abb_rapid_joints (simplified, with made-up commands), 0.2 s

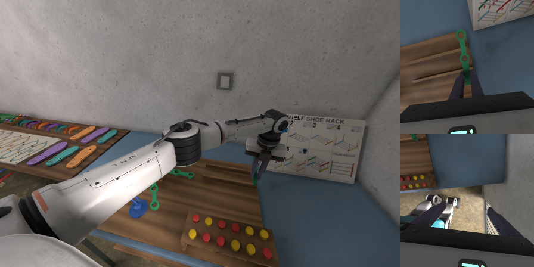R joints 125 73 -88 122 -61 113 -125, 310 -320 319, 0 0 -100, 0 -100 0, 128. L joints 84 -6 -84 37 81 -90 51, 588 -4 96, 0 0 -100, 14 -99 0, 17. Torso joints 362. Base. Camera 150 39 551, 75 37 -55, 44 -90 0
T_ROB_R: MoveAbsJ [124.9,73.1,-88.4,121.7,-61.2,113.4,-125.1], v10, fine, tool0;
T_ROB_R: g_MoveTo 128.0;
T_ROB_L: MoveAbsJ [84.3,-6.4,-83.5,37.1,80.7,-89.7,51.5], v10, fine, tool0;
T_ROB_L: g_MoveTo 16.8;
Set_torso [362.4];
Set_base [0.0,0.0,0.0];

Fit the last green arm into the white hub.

T_ROB_R: MoveAbsJ [125.0,72.9,-88.4,121.6,-61.1,113.5,-125.0], v10, fine, tool0;
T_ROB_L: MoveAbsJ [88.3,0.7,-80.7,48.5,82.9,-95.9,34.6], v400, fine, tool0;
T_ROB_L: g_MoveTo 0.0;
Set_base [-0.3,0.0,0.0];
